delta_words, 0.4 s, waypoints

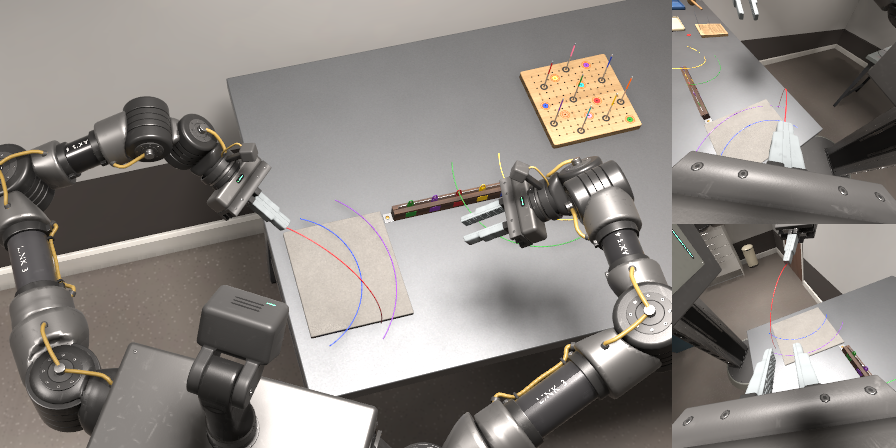R 252 1420 807, -81 59 -6, -7 0 100, 26. L -69 1448 833, 73 55 -41, -49 1 -87, 0. Base. Camera 2483, 2 87 50, 100 -2 0

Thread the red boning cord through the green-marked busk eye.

R left 26 down 5 near 2 tipleft 1 L right 65 down 2 near 25 tipnear 1 ccw 18 tipright 1 B500500500
